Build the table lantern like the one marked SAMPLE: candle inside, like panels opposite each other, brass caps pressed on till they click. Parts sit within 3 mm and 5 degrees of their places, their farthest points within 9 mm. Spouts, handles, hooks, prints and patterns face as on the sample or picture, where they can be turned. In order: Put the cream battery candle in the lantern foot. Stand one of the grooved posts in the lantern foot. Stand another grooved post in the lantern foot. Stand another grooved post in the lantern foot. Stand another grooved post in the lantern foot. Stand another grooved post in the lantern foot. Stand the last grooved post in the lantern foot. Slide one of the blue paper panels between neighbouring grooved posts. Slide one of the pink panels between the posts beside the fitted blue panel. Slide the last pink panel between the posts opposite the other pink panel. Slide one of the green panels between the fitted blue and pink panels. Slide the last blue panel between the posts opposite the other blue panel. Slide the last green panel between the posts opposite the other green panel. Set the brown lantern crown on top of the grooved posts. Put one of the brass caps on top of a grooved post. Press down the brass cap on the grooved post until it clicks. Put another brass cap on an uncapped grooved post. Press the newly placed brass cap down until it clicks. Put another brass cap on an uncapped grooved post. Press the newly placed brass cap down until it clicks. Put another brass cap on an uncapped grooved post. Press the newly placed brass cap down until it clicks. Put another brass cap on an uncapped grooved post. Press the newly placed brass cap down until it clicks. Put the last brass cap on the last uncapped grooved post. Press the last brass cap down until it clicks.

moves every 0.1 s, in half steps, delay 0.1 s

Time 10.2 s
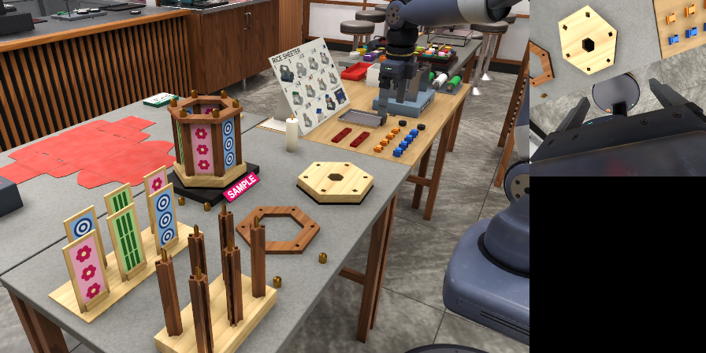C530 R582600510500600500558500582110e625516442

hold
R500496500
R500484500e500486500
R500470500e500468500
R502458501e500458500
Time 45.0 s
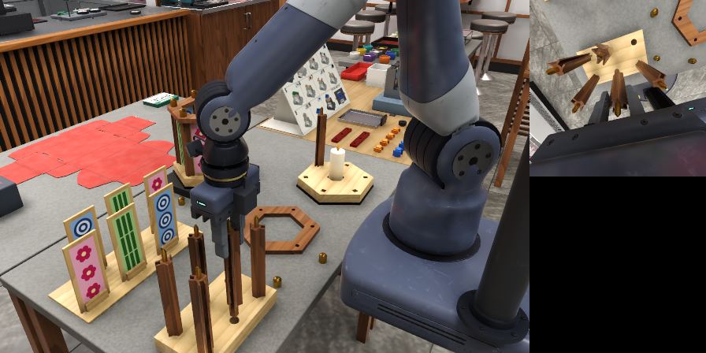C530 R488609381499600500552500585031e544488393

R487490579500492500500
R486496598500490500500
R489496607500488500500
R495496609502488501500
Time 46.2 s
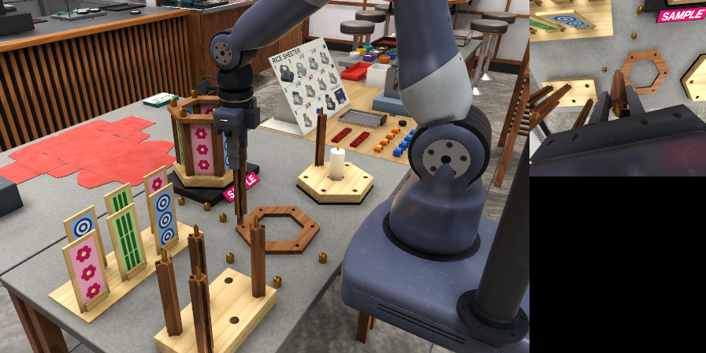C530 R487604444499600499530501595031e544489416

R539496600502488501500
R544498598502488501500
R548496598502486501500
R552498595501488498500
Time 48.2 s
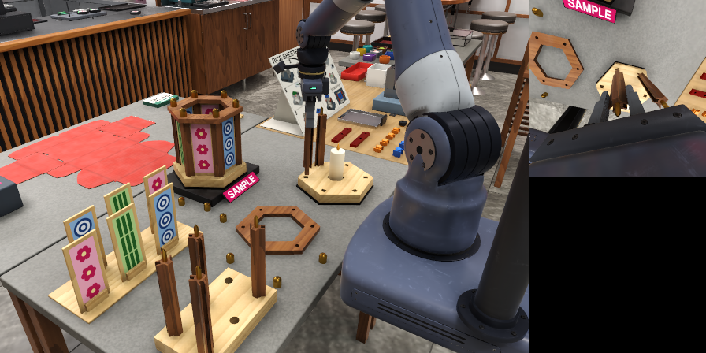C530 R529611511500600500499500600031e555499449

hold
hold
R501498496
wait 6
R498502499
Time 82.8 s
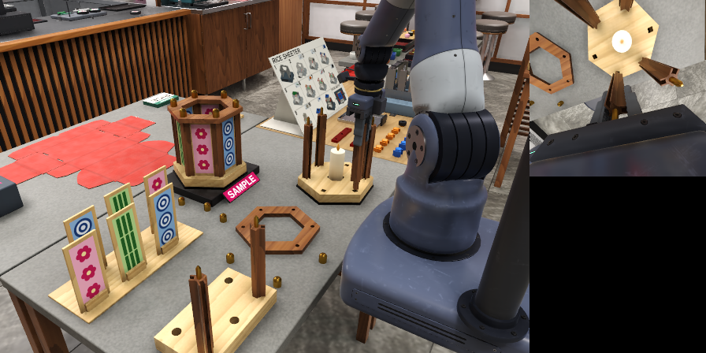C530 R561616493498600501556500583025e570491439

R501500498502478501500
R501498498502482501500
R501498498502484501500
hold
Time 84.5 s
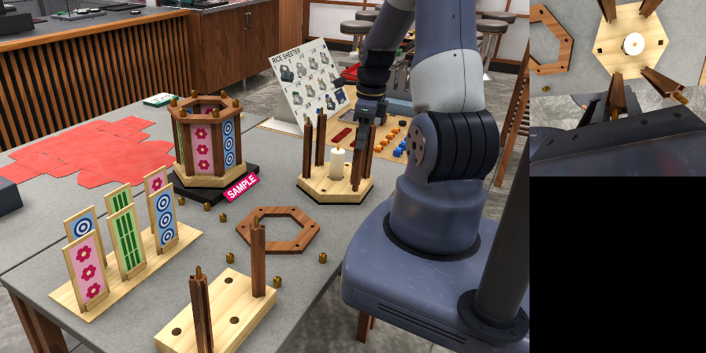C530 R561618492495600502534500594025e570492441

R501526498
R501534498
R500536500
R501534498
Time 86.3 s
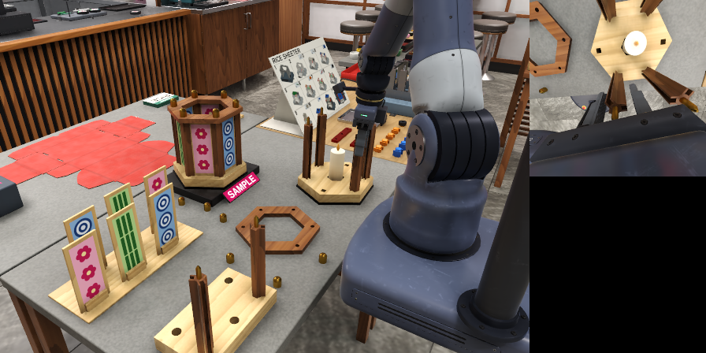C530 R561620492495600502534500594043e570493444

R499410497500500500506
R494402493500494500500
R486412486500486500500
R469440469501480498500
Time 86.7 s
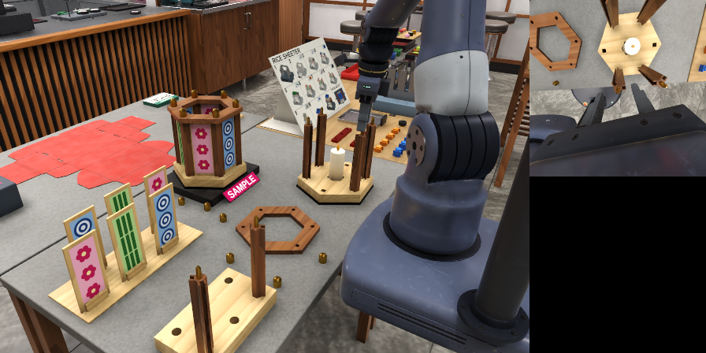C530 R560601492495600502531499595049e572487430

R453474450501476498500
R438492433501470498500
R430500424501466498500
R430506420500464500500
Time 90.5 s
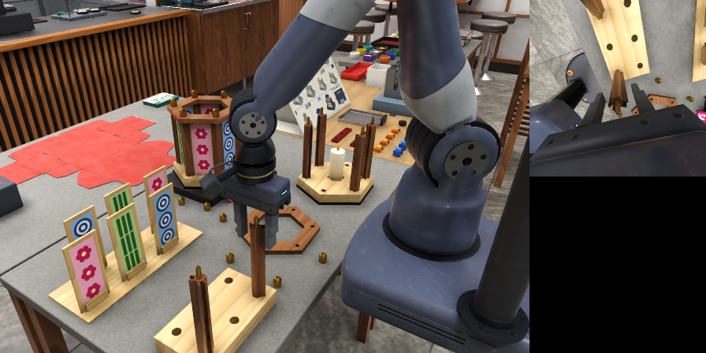C530 R498619396500600500415500553049e542489398

R502502501
hold
R502500501500500500460
R502498501500500500460
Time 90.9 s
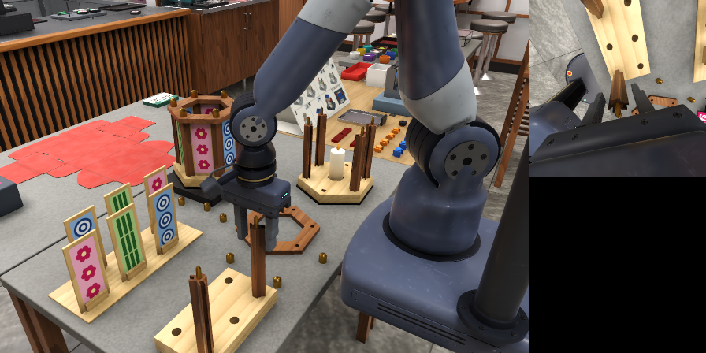C530 R498620396500600500415500553049e541489398

R501498503500500500460
R501498503499500502462
hold
R502500501
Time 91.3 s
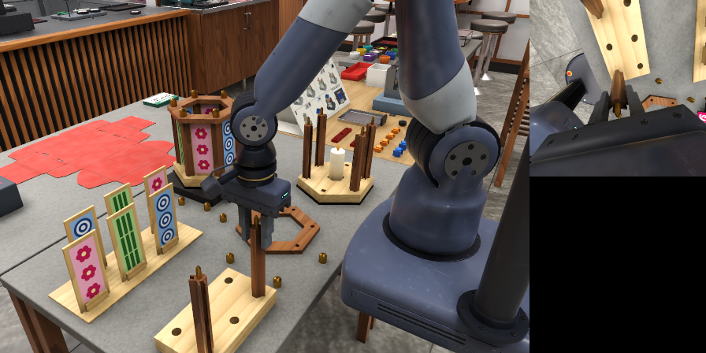C530 R498620396499600500415499553031e542489398

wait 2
R500484500
R501466503
R505442510500498500500
R511426521
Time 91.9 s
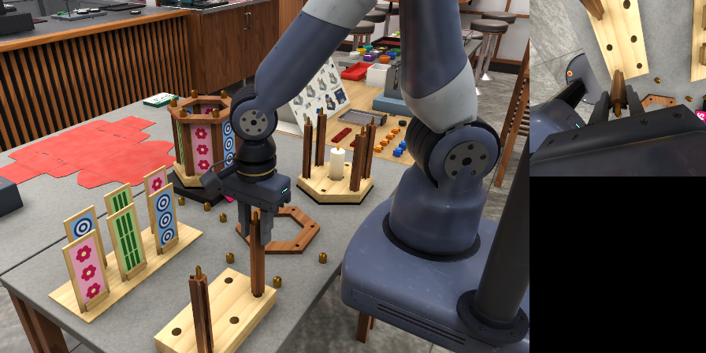C530 R498616396499600500415499553031e545487399

R523436547
R534462575
R541484590501498498500
R545494601
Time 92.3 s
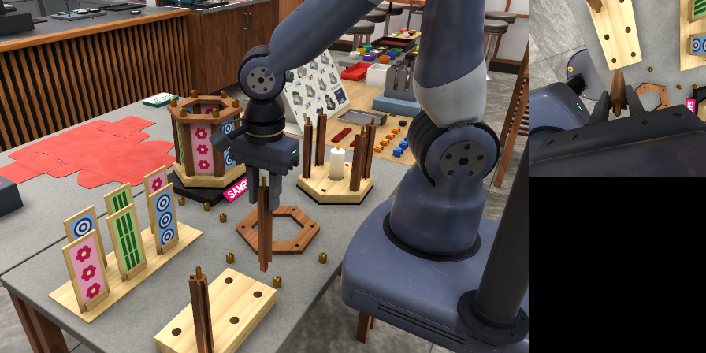C530 R502604405499600500415499552031e560484401

R546500603502498501500
R545500601502498501500
R546500603
R546500605501496498500
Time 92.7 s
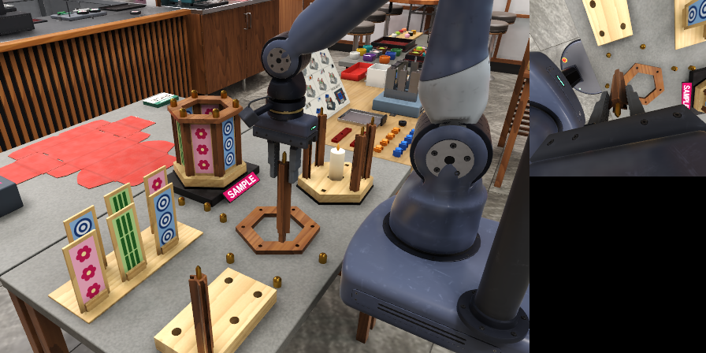C530 R511603427499600500414499551031e565483405

R546500603
R545500601503498499500
R545502601
R544502603503498499500
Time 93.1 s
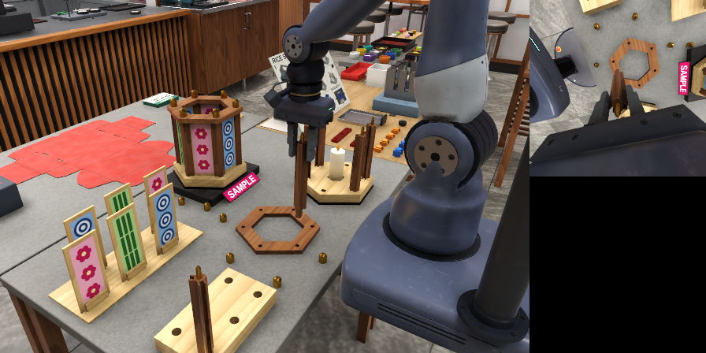C530 R521603449499600500413500549031e565483410

R544500603
R546500605502496501500
R546502605
R543506600
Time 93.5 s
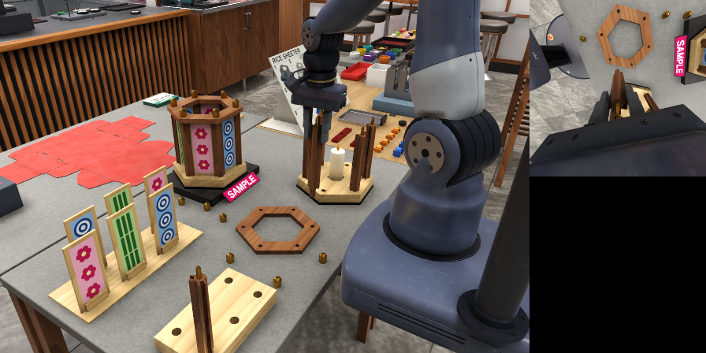C530 R531603471499600500412499548031e563485420

R536520584501498498500
R529534565
R515536538
R507526515
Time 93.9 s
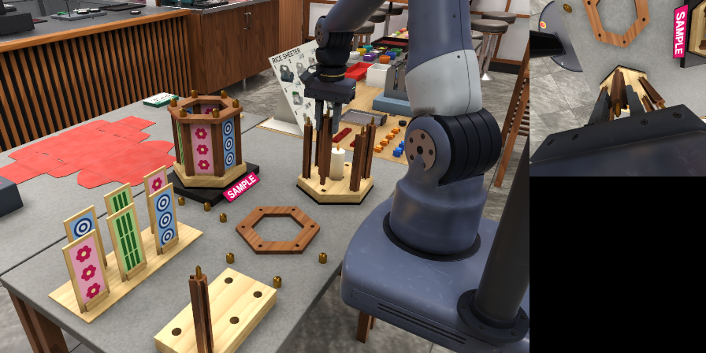C530 R539607489500600500412500547031e562489433

R503516503
R502510501
hold
hold
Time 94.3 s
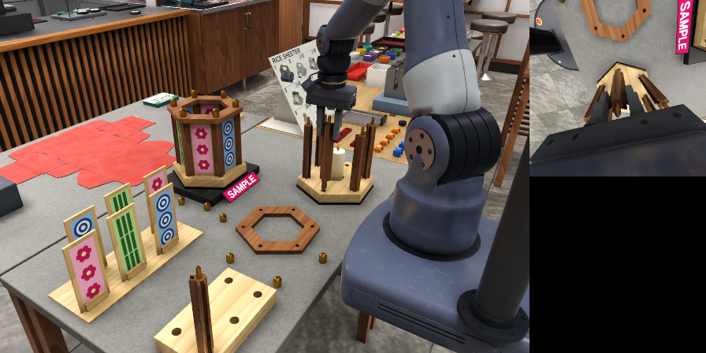C530 R539611491500600501412500547031e561491437

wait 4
R501502498
R503506499503500499500
R502508501
R500510500
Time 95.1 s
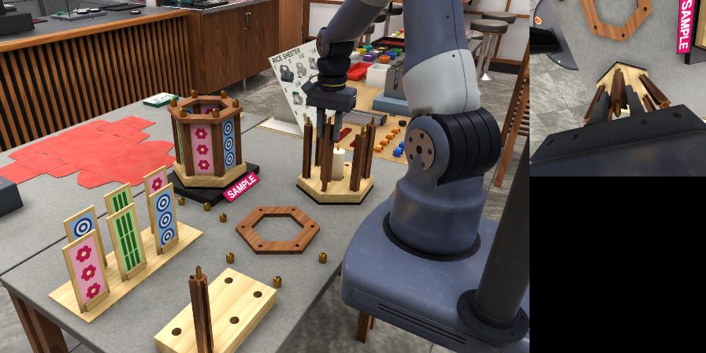C530 R540612491500600501412500547031e561491437

R500510500
R500510500
hold
hold
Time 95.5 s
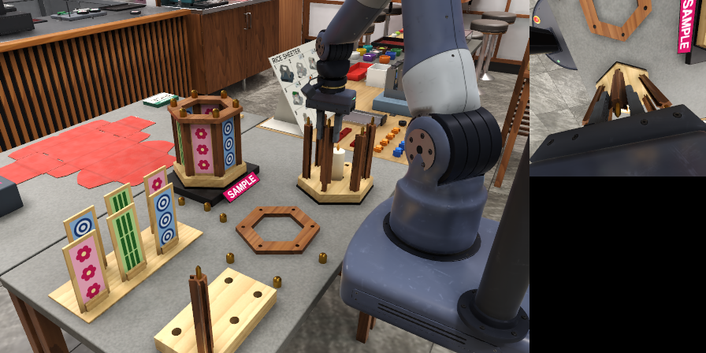C530 R539613491500600501412500547031e560492438

R501502498
R501498498
R499496502500504500500
R497496503500506500500
R497502501500506500500
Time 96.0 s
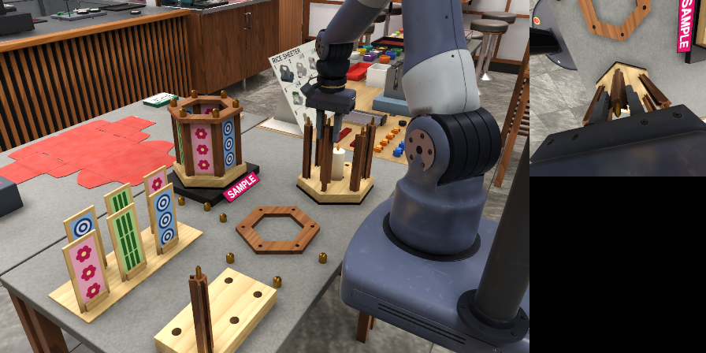C530 R539613492500600502412500548031e560492438

R500508500
R500510500
R500508500
R500506500
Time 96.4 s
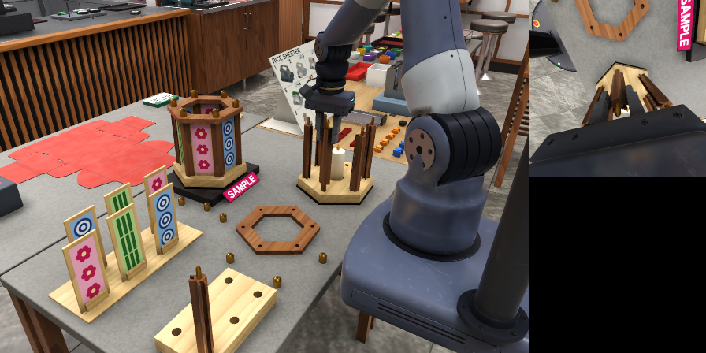C530 R539614492500600501413500550031e560492439

hold
hold
R501512498
R501520498
R500526500
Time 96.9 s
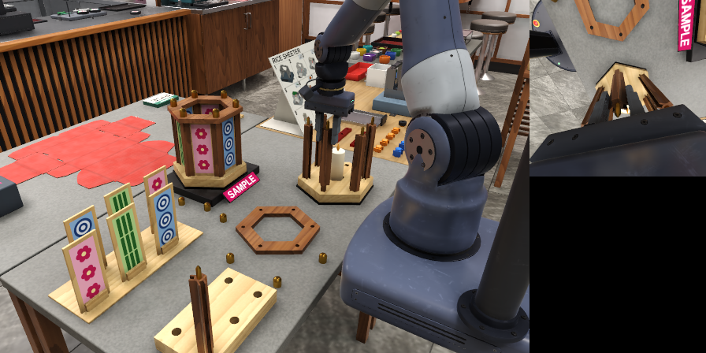C530 R539615492500600502413500550031e559493440

R500532500
R500532500
R500526500
R501518498
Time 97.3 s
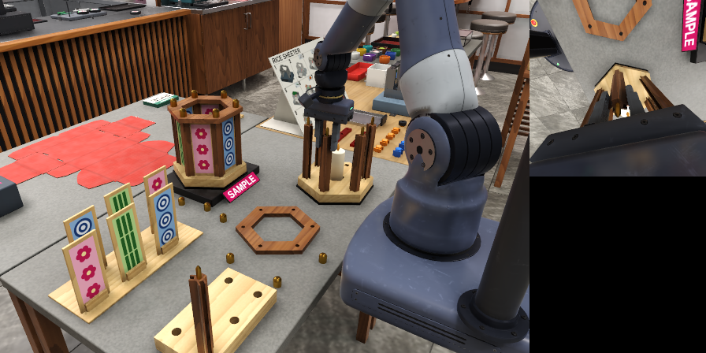C530 R539620492501600502413500550031e558495443

hold
R501518498
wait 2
R501510498
R501502498497500501513
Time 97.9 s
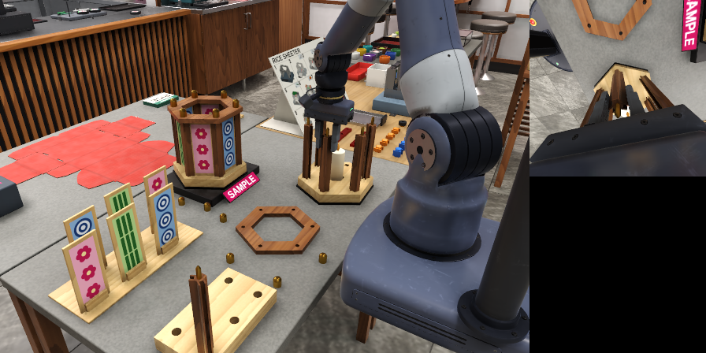C530 R539620492500600502413499550031e558495443

hold
R500500500
hold
hold
hold
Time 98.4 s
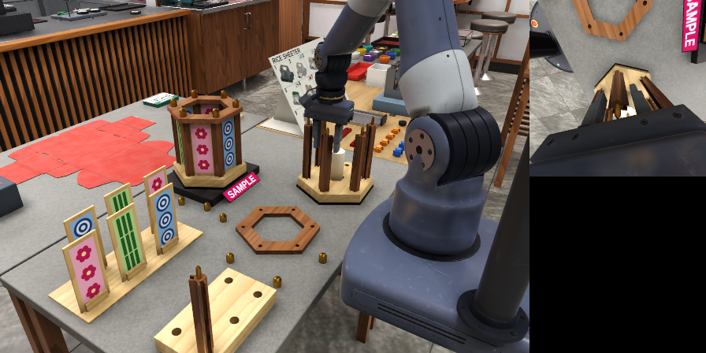C530 R539620492500600501413500550044e558495443

R500482500
R501462498
R498434493
R493416485500500500506
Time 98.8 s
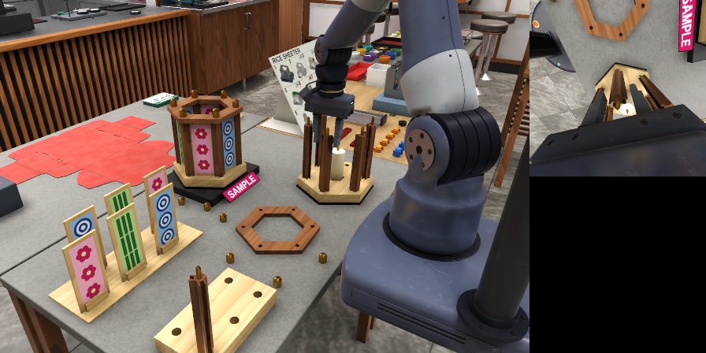C530 R539614492500600501413500550044e559493440

R483428461
R471450435
R461476417
R455492406500500500500
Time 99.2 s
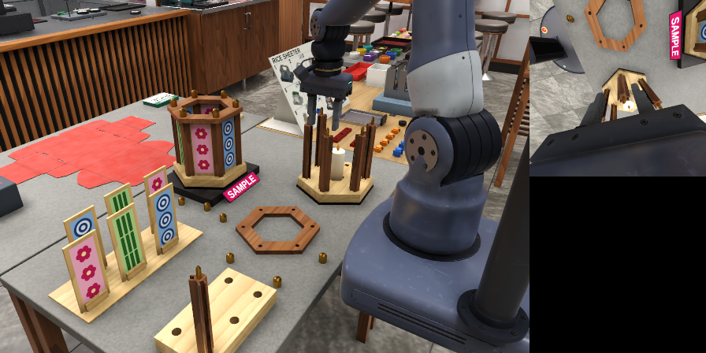C530 R534600482500600501413499550050e563487426

R453500399
R453500399
R452500401
R452500401
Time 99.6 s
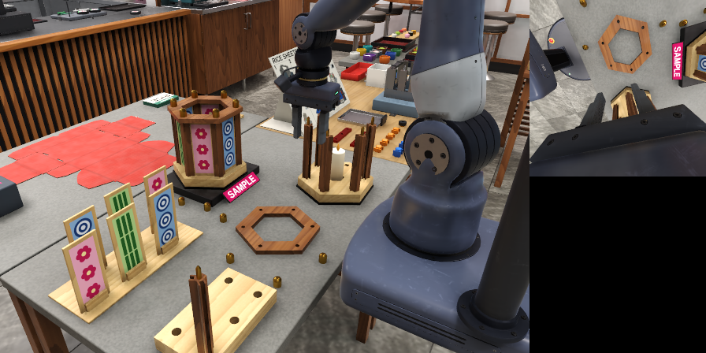C530 R524600460500600502413499550050e564484414

R452500401
R452500401499502502500
R451502398
R452500402
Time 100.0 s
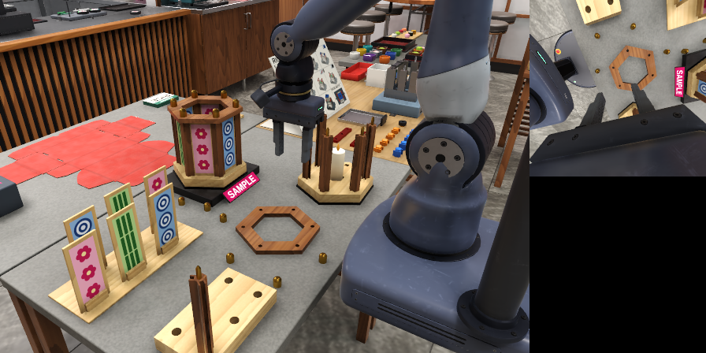C530 R513600438500600502414499551050e566483407

R452500402
R450500400
R452502401498502499500
R452500402
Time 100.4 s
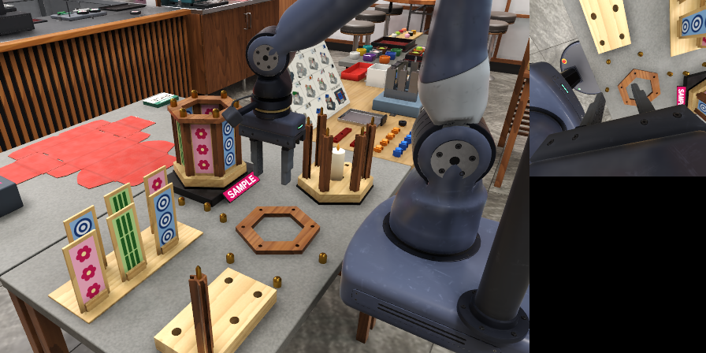C530 R503600416500600502414499551050e564483403

R450500400
R450500400
R450500400
R450500402
